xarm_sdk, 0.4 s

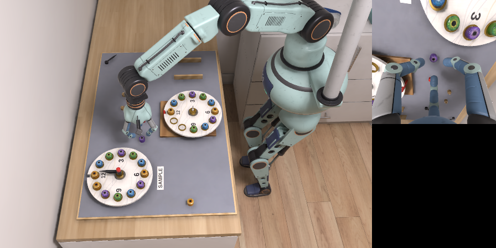R 597 280 75, 1 0 -100, 91 -41 1, 44, tips 0 -30 146, 26 15 146, -26 15 146. Base. Camera 469 1031 1126, -3 -59 -81, -100 4 0
arm.set_servo_cartesian([596.9, 280.0, 74.8, 179.7, -0.2, 65.9])
arm.set_gripper_position(260)
arm.move_thumb(0.0, -30.0, 146.2)
arm.move_index(25.9, 14.8, 146.3)
arm.move_middle(-25.5, 14.8, 146.4)
base.move(0.0, 0.0, 0.0)

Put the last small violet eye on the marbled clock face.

arm.set_servo_cartesian([597.7, 279.9, 38.0, 179.7, -0.3, 65.9])
arm.set_gripper_position(188)
arm.move_thumb(0.0, -23.2, 146.1)
arm.move_index(19.6, 11.6, 146.3)
arm.move_middle(-19.2, 11.6, 146.4)
base.move(0.1, 0.0, 0.0)
